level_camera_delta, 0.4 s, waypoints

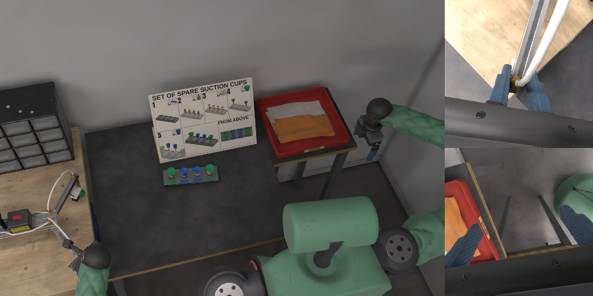R 590 1531 1079, 0 100 0, 26 0 -97, 110. L -406 1578 630, -42 84 34, 63 -1 78, 22. Base. Camera 2602, 3 82 57, 100 -4 0

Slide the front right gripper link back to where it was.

R500500500500500500500 L501501500499507500529 B500500500
